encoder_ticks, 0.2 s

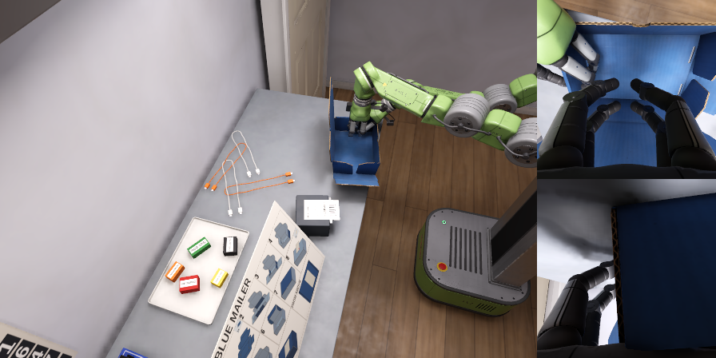R joints -9 -9 46 65 20 -64 -71, 667 -93 32, 72 16 -67, -14 99 7, 5, tips 19 -10 146, 18 11 145, -18 14 146, -18 -6 146. L joints -18 38 46 17 42 -119 -21, 648 8 103, 5 -5 -100, -18 98 -6, 14, tips 18 12 147, 18 -18 147, -18 -16 147, -18 14 147. Torso joints 685. Base. Camera 579 966 1036, 27 -55 -79, -94 -32 -9
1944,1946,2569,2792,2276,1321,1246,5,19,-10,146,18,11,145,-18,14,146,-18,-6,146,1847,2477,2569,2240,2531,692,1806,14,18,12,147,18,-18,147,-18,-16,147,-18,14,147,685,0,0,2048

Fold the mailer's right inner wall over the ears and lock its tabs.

1926,1897,2586,2830,2219,1315,1326,0,19,-4,143,18,4,143,-18,6,143,-18,4,141,1853,2496,2567,2235,2594,704,1770,4,18,6,147,18,-12,147,-18,-9,147,-18,8,147,685,0,0,2048
